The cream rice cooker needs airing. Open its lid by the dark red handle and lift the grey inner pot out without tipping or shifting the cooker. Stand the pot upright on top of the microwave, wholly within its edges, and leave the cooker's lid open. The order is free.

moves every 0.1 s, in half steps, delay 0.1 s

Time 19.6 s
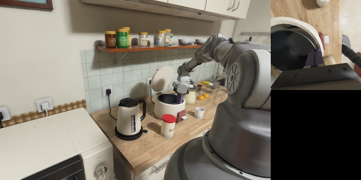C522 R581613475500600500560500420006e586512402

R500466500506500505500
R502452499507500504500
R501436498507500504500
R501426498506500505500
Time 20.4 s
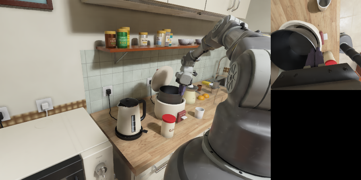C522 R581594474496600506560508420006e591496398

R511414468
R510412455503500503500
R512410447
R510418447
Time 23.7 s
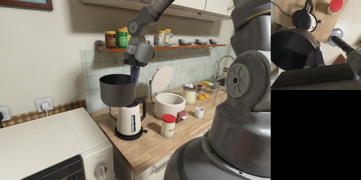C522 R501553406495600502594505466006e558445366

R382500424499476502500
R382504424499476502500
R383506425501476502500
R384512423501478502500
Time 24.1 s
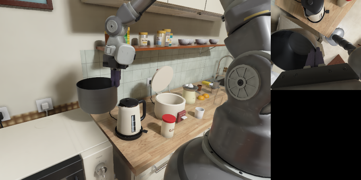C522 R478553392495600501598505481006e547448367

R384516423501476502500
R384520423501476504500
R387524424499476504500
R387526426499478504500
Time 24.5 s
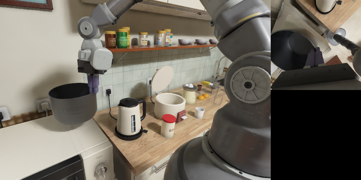C522 R458556379496600501600504495006e532454367

R390528428499478502500
R400524435501480502500
R415522443501482502500
R438514459501488504500
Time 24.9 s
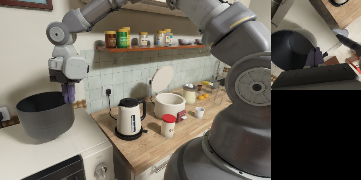C522 R439561366496600500600504508006e517463366

R459510474499492504500
hold
R493500496499498502500
hold
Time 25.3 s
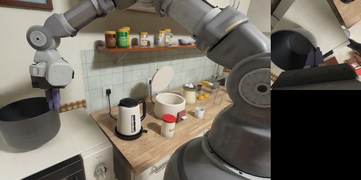C522 R430564360495600499599505514006e509468364

hold
R500504500
R501510502500500500500
R501522502
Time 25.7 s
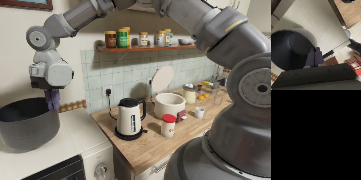C522 R430564360495600499599505514006e509468364

R502528499
R501530498500500500500
R501526498
R500520500
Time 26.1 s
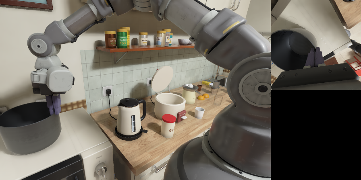C522 R430568360495600499599505514006e508470365

R500516500
R500512500
hold
hold
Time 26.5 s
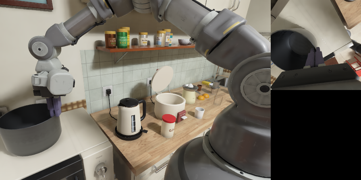C522 R430570360495600499599505514006e507471365

R500512500499500498520
hold
hold
hold
hold
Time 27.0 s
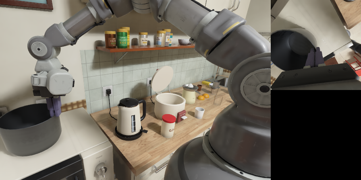C522 R430570360496600499599504514006e507471365

hold
R502496499
R502486499
R502472499500500500509
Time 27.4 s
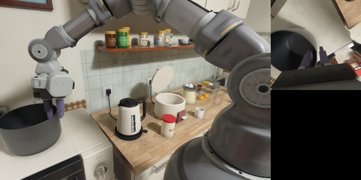C522 R430572360496600499599504514026e506472365

R508446498501500504500
R519422493505500509528
R538404487507500519500
R555396480512500528530
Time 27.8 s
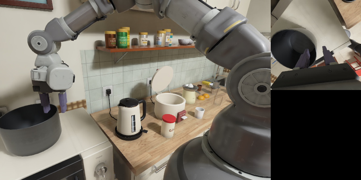C522 R431565360494600500599506514056e510467364

R562402478513500530500
R560410478513500530510
R548432484510500522500
R532454489506500515500
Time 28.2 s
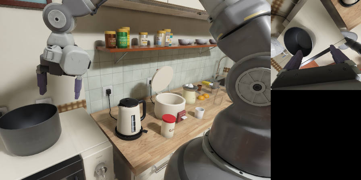C522 R441548357477597507596522515094e527448356

R517476493
hold
hold
hold
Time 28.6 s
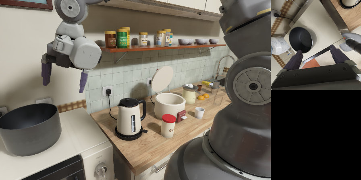C522 R445542355471595510595528516094e535442351

hold
hold
hold
hold
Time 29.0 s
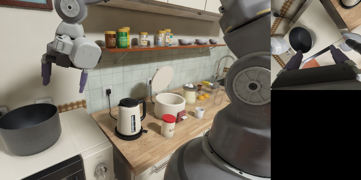C522 R445542355471595510595527516094e535442351

hold
hold
hold
hold
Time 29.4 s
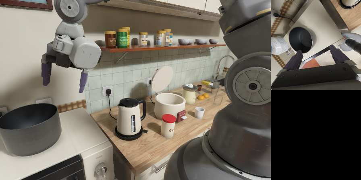C522 R445542355471595510595527516094e534442351

done
